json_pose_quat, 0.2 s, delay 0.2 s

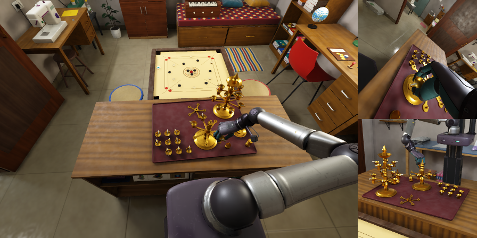R 408 -131 928, 0 7 -100, 8 99 7, 12, tips 14 33 123, 24 59 125, 6 60 124, -10 43 56, -22 42 51. Base. Head -6 54. Camera 14 144 1712, 58 -6 -81, -10 -100 0
{"arm": {"position": [0.408, -0.131, 0.928], "rotation": [0.000, 0.042, 0.999, 0.035], "gripper": 0.012, "thumb": [0.014, 0.033, 0.123], "index": [0.024, 0.059, 0.125], "middle": [0.006, 0.060, 0.124], "ring": [-0.010, 0.043, 0.056], "little": [-0.022, 0.042, 0.051]}, "base": [0.000, 0.000, 0.000], "head": [-0.099, 0.951]}

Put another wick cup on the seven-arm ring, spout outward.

{"arm": {"position": [0.408, -0.130, 0.921], "rotation": [0.000, 0.048, 0.998, 0.034], "gripper": 0.000, "thumb": [0.015, 0.041, 0.121], "index": [0.023, 0.053, 0.123], "middle": [0.006, 0.057, 0.123]}, "base": [0.000, 0.000, -0.001], "head": [-0.099, 0.950]}
